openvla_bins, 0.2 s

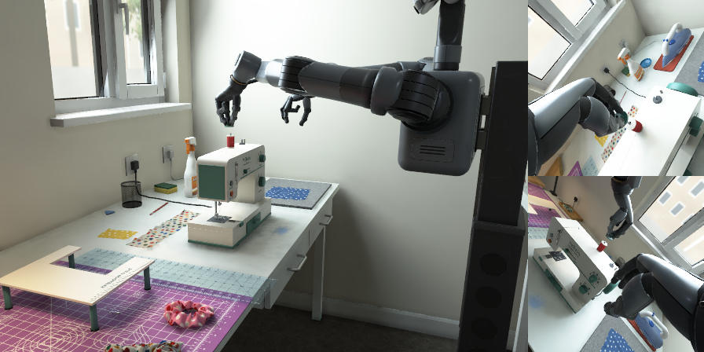R 114 -208 1615, -19 95 23, -98 -18 -6, 39, tips 17 19 124, 26 74 125, 6 75 125, -13 40 67. L -121 -195 1530, -2 98 21, 71 17 -69, 5, tips 17 -36 123, 25 -58 125, 6 -56 125, -14 -42 56. Base. Camera 549, 1 -97 -23

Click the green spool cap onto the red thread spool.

128 128 128 128 128 128 103 128 128 128 128 128 128 128 128 128 128 128 128 130 132 128 128 128 128 0 128 128 128 128 128 128 128 128 128 128 128 128 128 128 128
